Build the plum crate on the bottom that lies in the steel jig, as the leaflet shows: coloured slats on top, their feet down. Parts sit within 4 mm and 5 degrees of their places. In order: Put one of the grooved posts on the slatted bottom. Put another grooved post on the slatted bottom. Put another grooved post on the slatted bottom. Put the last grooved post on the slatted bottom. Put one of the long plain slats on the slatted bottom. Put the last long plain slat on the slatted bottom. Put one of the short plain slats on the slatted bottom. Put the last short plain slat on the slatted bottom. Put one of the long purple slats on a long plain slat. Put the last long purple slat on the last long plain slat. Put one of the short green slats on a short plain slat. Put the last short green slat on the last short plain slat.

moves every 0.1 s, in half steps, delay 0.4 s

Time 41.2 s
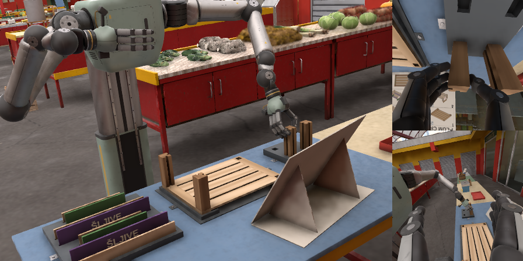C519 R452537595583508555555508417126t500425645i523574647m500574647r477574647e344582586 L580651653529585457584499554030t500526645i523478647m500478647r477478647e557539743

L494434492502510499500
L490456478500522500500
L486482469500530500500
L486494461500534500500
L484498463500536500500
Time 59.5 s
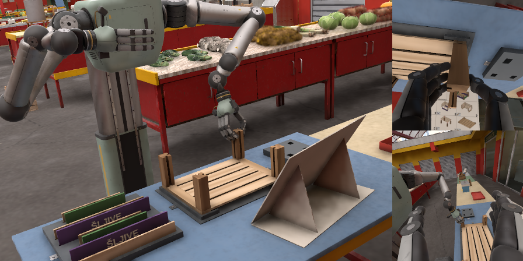C519 R452537595583508555555508417126t500425645i523574647m500574647r477574647e344582586 L529650654525589463582500557030t500525644i523478647m500477647r477480646e559546730

Lt500493498i500504499m500504499r500503499
Lt500501500i500499500m500500501r500499500
Lm500499500
Lt500501500i500499500r500499500
Lm500500499
Lt500503500i500497500m500498500r500497500
L498500501t500505500i500495500m500495500r500492500
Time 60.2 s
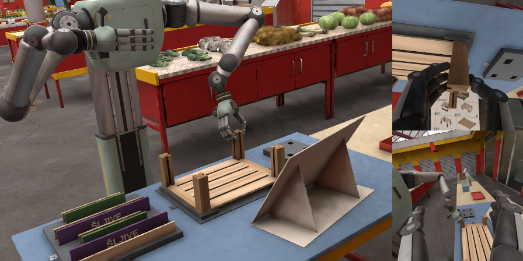C519 R451537595583508555555508417126t500425645i523574647m500574647r477574647e344582586 L528651654525590463582500557034t500526645i523477647m500475647r477479646e559546730

Lt500505500r500492500
Lt500502500m500498500r500495500
Rt500501500i500499500m500499500r500499500 L498494501t500501500i500498500m500499500
R494500499492498498500t500505500i500495500m500495500r500495500 L499474503t500504500i500496500m500496500r500496500
R489502495481496496500t500508500i500492500m500492500r500492500 L501452502t500507500i500492500m500493500r500493500
R486502490472494495500t500510500i500490500m500490500r500490500 L507440503500506500500t500510500i500490500m500490500r500490500
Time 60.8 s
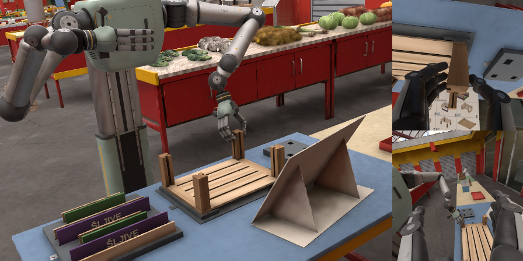C519 R452537595583508555555508417126t500425645i523574647m500574647r477574647e344582586 L528651654525590463582500557043t500531645i523471647m500471647r477471646e559546730

R482502488467492494500t500510500i500490500m500490500r500490500 L514440503500514500500t500512500i500489500m500489500r500489500
R482502488463492496500t500508499i500490499m500490499r500490499e472444480 L526454502500522500500t500512500i500488499m500488499r500488500
R482504488463492496500t500507499i500490499m500490499r500490499e458430485 L536472502499532498500t500513500i500488499m500488499r500488500
R482504488462490494500t500506500i500489500m500489500r500489500e460434488 L542480501497536499500t500513500i500488500m500488500r500488500
R482506488464490493500t500506500i500489500m500489500r500489500 L540480499497536499500t500513500i500488500m500488500r500488500
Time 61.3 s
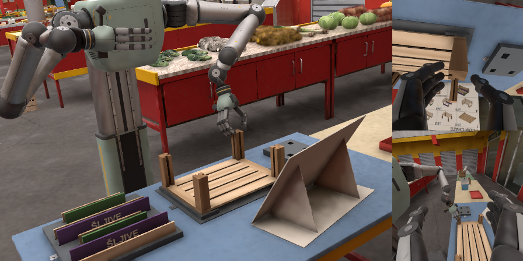C519 R450538593581515556558493419111t500434646i523563647m500563647r477563647e341575583 L529641654524590462584500554058t500538645i523463647m500463647r477463646e559540736

R483508485464490493500t500508500i500489500m500489500r500489500 L542478498497536499500t500512500i500489500m500489500r500489500
R483510485465488495500t500509500i500489500m500489500r500489500 L540480499498536501500t500512500i500489500m500489500r500489500
R481512486465486495500t500510500i500489500m500489500r500489500e475440495 L540480499498536501500t500511500i500489500m500489500r500489500
R481514486465486495500t500510499i500488500m500488500r500488500e474438498 L542482501497536499500t500510501i500491501m500489500r500489500
R482516488465484495500t500510499i500488500m500488500r500488500e488452496 L542480501497536499500t500511500i500493501m500490500r500490500
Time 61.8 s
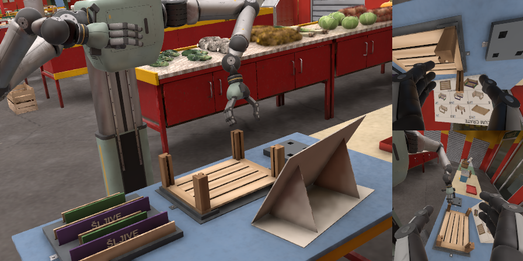C519 R444541588577531555563461433083t500445645i523545646m500545646r477545646e333560580 L540633654510589456597501523098t500558645i523443647m500443647r477443647e554536751

R483518490466484497500t500510500i500488500m500488500r500488500e494458495 L539480500497536499500i500494500
R482520488466484497500t500510500i500488500m500488500r500488500e494460495 L540480499498534501500
R481518486468482495500t500511500i500488500m500488500r500488500e497464495 L540480499498534501500
R481520486468480495500t500511500i500495500m500495500r500495500e499466496 L539480497497536499500
R482524488468480495500t500512500i500495500m500495500r500495500e499468496 L539480497499536498500
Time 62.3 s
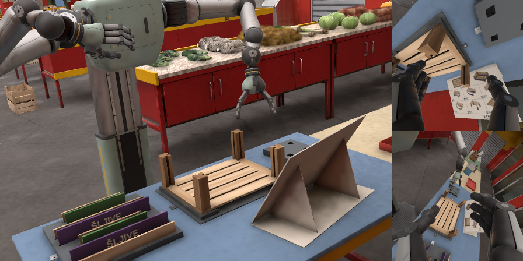C519 R440545585572545553568441457055t500457645i523530647m500530647r477530647e328546579 L550628653495588453600501492126t500573646i523429647m500427647r477427647e552534756

R482526488468480495500t500512500i500496500m500496500r500496500e501474494 L540480499499536498500
R482530488469478497500t500512500e507480493 L540480499498536501500
R482530488469476497500t500503499e509480492 L538482498498536501500
R484530487470476499500t500510496i500493498m500493498r500493498e509478492 L539482497497536499500
R481532486470478499500t500502500i500499500m500499500r500499500e508482497 L539482497499534498500e518486444
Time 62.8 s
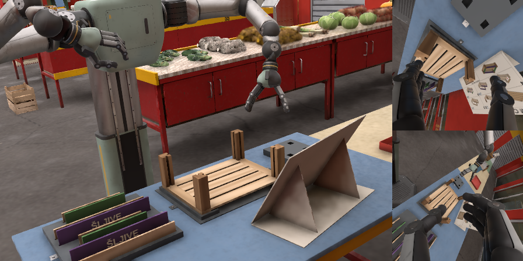C519 R436551580565558550570430490028t500472645i523518647m500518647r477518647e326536578 L561623652480588456591501459126t500576645i523426647m500426647r477426647e555532750

R481532486472476498500t500503501i500501500m500501500r500501500e507484495 L538480498500534500500
R482536488472474498500t500501502e507482495 L537478497497534499500
R482540488473474499500t500504498i500498499m500498499r500498499e508486494 L532484497499532498500
R482540488473472499500t500511495i500494498m500494498r500494498e510488493 L525486497500524500500
R482542488473472499500t500500501i500501501m500501501r500501501e510490493 L516490499500516500500
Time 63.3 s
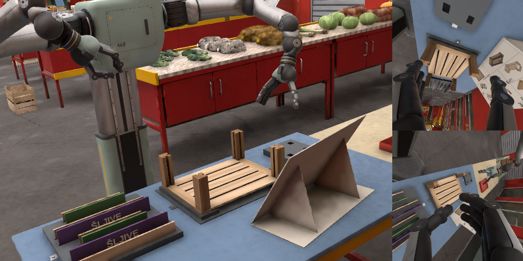C519 R431560576556570545567430525012t500482644i523512646m500512646r477512646e327531577 L573619652466587464573501431126t500576645i523426647m500426647r477426647e559529736

R482544488474472501500i500503501m500503501r500503501e513488494 L508494502499508498500e501496477
R482544488475470503500e513484491
R482542488476470500500t500498501e511488495 L498500504500500500500
R483544490477470501500e507486493 L498496501
R484550487478470503500e510486490
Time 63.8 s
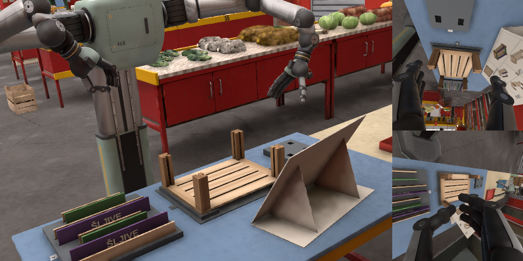C519 R427572572546580539555440558007t500487643i523512646m500512646r477512646e328527577 L580615651458586472555500417126t500576645i523426647m500426647r477426647e561525724

R483552485478470503500e512486492
R483554485480468502500
R484556487481468504500
R482558488482468505500e515496487
R482558488481466504500e519496489
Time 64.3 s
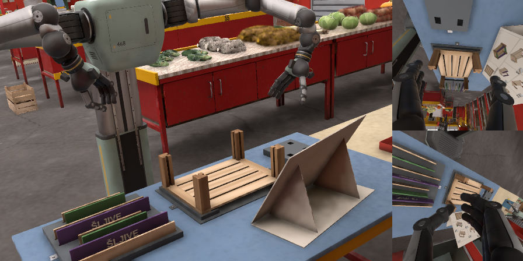C519 R422585568534588532535456583013t500484645i523514646m500514646r477514646e330524575 L580615651458586472555500416126t500576645i523426647m500426647r477426647e561526724

R484558487481466504500e521502488
R482560488482468505500
R482562488485466506500
R484566487486466507500
R484568487486466507500
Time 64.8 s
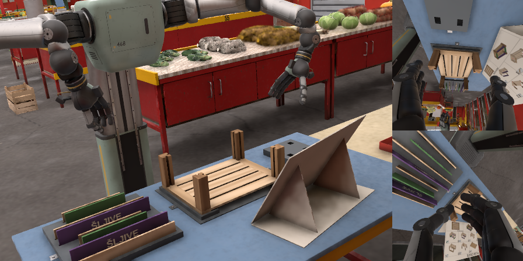C519 R418602564522594525508473596013t500484645i523515646m500515646r477515646e335524573 L580615651458586472555500416126t500576645i523426647m500426647r477426647e561526724

R484570487487464506500
R482570488488464508500
R482570488488466508500
R485572489488468508500e537512484
R485576489490470507500e536524485
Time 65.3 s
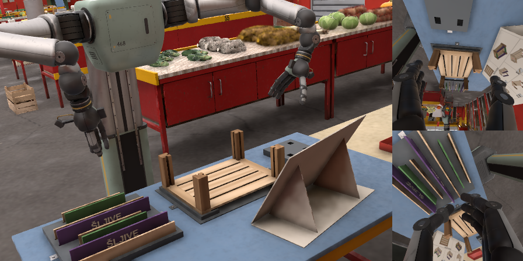C519 R413620560509598517477485596013t500484645i523515646m500515646r477515646e341528569 L580615651458586472555500416126t500576645i523426647m500426647r477426647e561526724

R489570491492478506500
R491562497495486503500
R494550499496492501500
R496542501
R498522501
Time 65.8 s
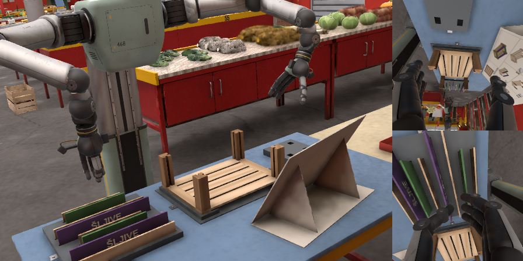C519 R409641556497600509450491586013t500484645i523515646m500515646r477515646e349534565 L580615651458586472555500416126t500576645i523426647m500426647r477426647e561526724

hold
hold
hold
hold
hold
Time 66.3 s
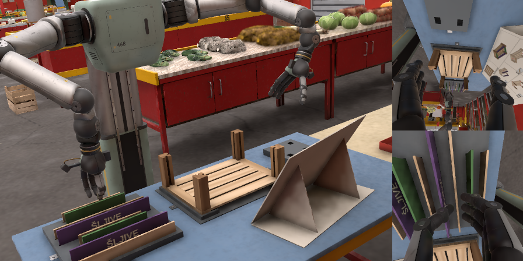C519 R408651555496600506446492584013t500484645i523515646m500515646r477515646e352538565 L580615651458586472555500416126t500576645i523426647m500426647r477426647e561526724

R497498502 L496498501
hold
L497498502
hold
L497498502
R497498502
R494498502 L496498498 B500501501
R487498502 L492498491500502500500 B500501504
R481500501500502500500 L488498486500504500500 B501502507
R474500501500504500500 L485498479500504500500 B501503509
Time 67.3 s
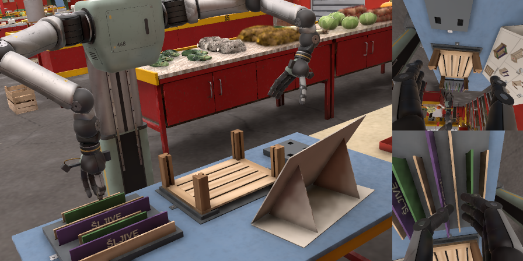C519 R408651556496600506446492584013t500484645i523515646m500515646r477515646e351538565 L580615651458586472555500416126t500576645i523426647m500426647r477426647e561526725

R468500500500506500500 L484498472500504500500 B501504511
R464498501500506500500 L480498468500506500500 B502505513
R457498501500506500500 L475498464500506500500 B502506516
R452498501500506500500 L474498459500506500500 B502506517
R448498502500508500500 L472498456500508500500 B502506519
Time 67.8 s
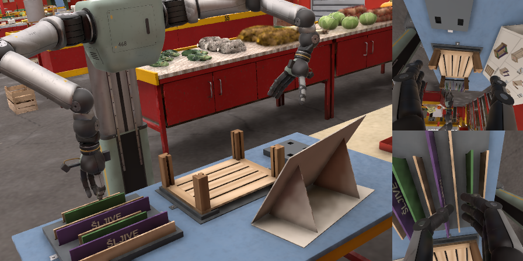C519 R408651556496600507446492584013t500484645i523515646m500515646r477515646e351538565 L579615651458586473555500416126t500576645i523426647m500426647r477426647e562526725

R444498500500508500500 L470498453500508500500 B502507521
R441500499500508500500 L468498449500508500500 B502508522
R441500502500510500500 L468498447500510500500 B503508522
R438498501500510500500 L467500445500510500500 B503508523
R438498499500510500500 L467500445500508500500 B503508524
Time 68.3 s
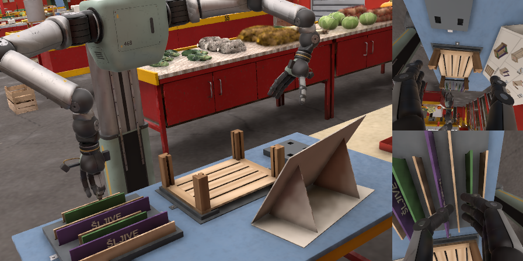C519 R408651556496600507446492584013t500484645i523515646m500515646r477515646e352537567 L579615651458587473554500416126t500576645i523426647m500426647r477426647e564526727

R440498500500508500500 L468498447497508499500 B503508523
R438498501500508500500 L467496448497510499500 B503508522
R441500502500508500500 L467498448500510500500 B502508522
R443500502500508500500 L469500451500508500500 B502507521
R448498502500508500500 L471500454500506500500e493496451 B502507520
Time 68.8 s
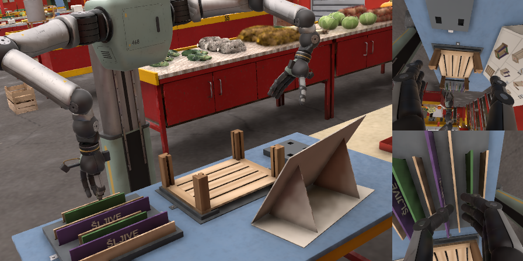C519 R408651555496600507446492584013t500484645i523515646m500515646r477515646e354536570 L580615651458587473555501416126t500576645i523426647m500426647r477426647e566527729

R450498501500508500500 L473498458500506500500 B502506519
R457498501500506500500 L477496463499506498500 B502506517
R462498502500506500500 L478500469500506500500 B502505514
R467498501498506501500 L482498474500506500500 B502504512
R474500501498504501500 L486498480 B501503510
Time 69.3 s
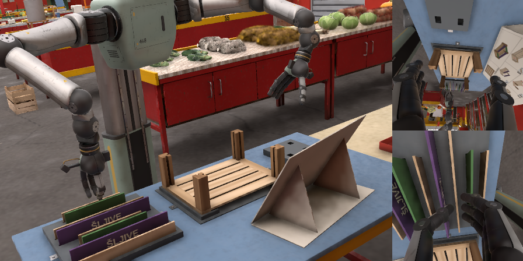C519 R408651555496600507446492583013t500484645i523515646m500515646r477515646e356535573 L579615651458586473555500416126t500576645i523426647m500426647r477426647e566526729

R480500502500502500500 L489498484500502500500 B501503508
R485498503500502500500 L490500490 B500502505
R492496503 L495498496 B500501503
R497498502 L498498501
hold
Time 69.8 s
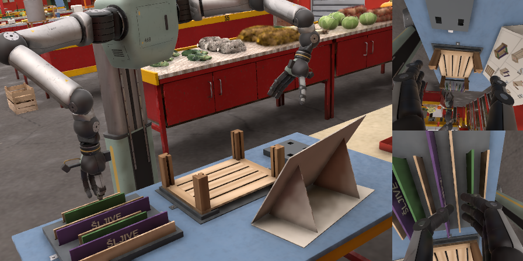C519 R408651555495600506445492583013t500484645i523515646m500515646r477515646e358534575 L580615651458587473555500416126t500576645i523426647m500426647r477426647e566526730

hold
hold
hold
R498516504
R496536505
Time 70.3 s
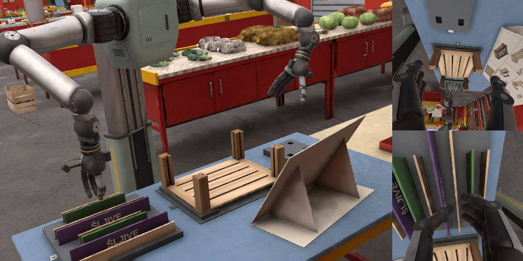C519 R408651555495600506445492583013t500484645i523515646m500515646r477515646e358534576 L579615651458587473555500417126t500576645i523426647m500426647r477426647e566527730

R495548503
R496550501
R498542501
R498532504
R498526504
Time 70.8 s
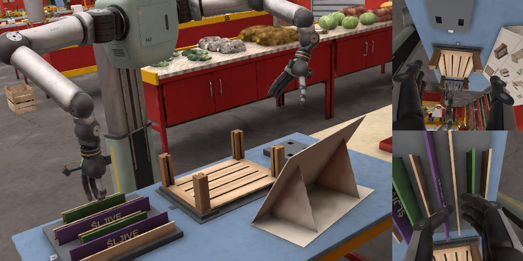C519 R407658556495600507445492583013t500484645i523515646m500515646r477515646e362535573 L579615651458587473555500417126t500576645i523426647m500426647r477426647e566527730

R499520503
R499510503
R499502503
hold
Rt500502500i500499500m500499500r500499500
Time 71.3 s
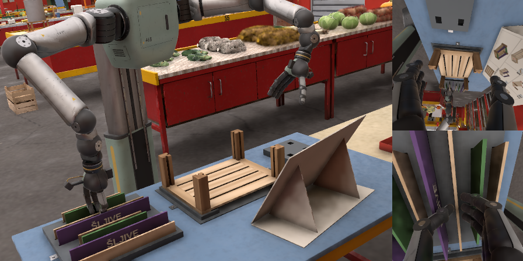C519 R407667555495600507445492583013t500484645i523515646m500515646r477515646e367537570 L579615651458587473555500417126t500576645i523426647m500426647r477426647e566527730

Rt500505500i500495500m500495500r500495500
Rt500505500
Rt500505500i500495500m500495500r500495500
Rt500505500i500495500m500495500r500495500
Rt500501500i500495500m500495500r500495500
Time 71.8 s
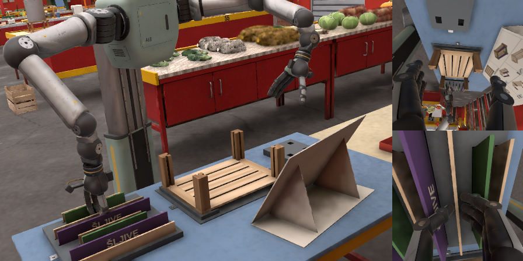C519 R407668556495600506445492583012t500485645i523514646m500514646r477514646e367538570 L579615651458587473555500417126t500576645i523426647m500426647r477426647e566527730

Rt500506498i500498499m500498499r500498499
Rt500516491i500493496m500493496r500493496
Rt500526485i500489494m500489494r500489494
Rt500526484i500487494m500487494r500487494
R499494503t500525485
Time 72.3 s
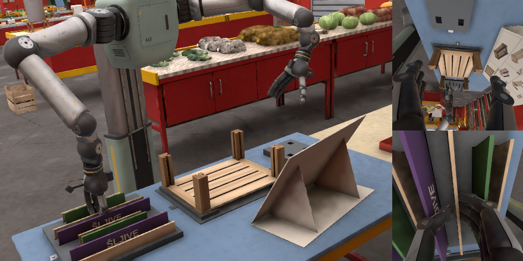C519 R407668556495600506445492583003t500488646i523508647m500508647r477508647e367538570 L580615651458587473555500417126t500576645i523426647m500426647r477426647e566527730

R499474503
R502450503
R510438510
R519434521
R542442539
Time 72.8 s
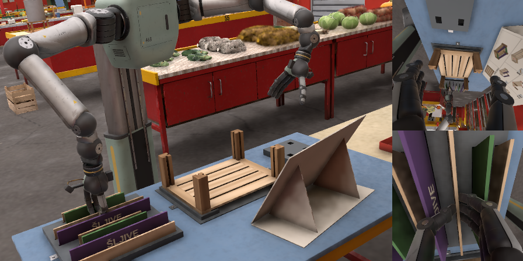C519 R407668556495600506445492583000t500491644i523508646m500508646r477508646e366537571 L580615651458587473555500417126t500576645i523426647m500426647r477426647e566527730

R562450555
R570458563
R571458565501500502500
R570458563
R570458563503500501500
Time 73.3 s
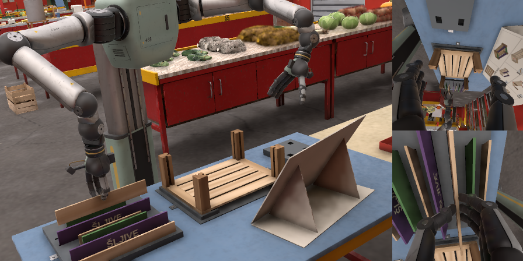C519 R416651563496600506445493583000t500491644i523508646m500508646r477508646e362534573 L579615651458587473555500417126t500576645i523426647m500426647r477426647e566527730

R569458564
R569460564e577500467
R571460565e588494466
R573460564501500502500
R571466565
